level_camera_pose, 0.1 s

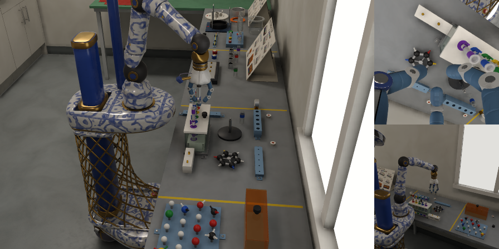R 40 858 1483, -1 100 1, 12 0 99, 30, tips 0 -23 146, 20 12 146, -20 11 146. Base. Camera 1173, -1 55 83, 100 1 0
R510715621499600501512500599030t500500500i500500500m500500500 B500500500

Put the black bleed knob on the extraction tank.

R515716606500600500512500599030t500501500
